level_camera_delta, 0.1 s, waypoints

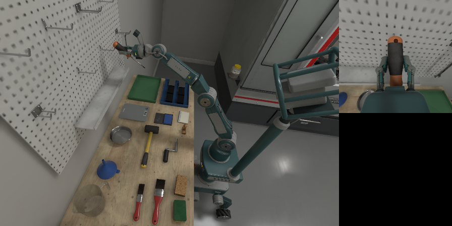R -213 396 822, -98 13 15, 13 -17 98, 32. Base. Camera 1857, 7 72 69, 99 -10 0

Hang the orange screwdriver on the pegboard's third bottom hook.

R496508500500499500468 B500500500
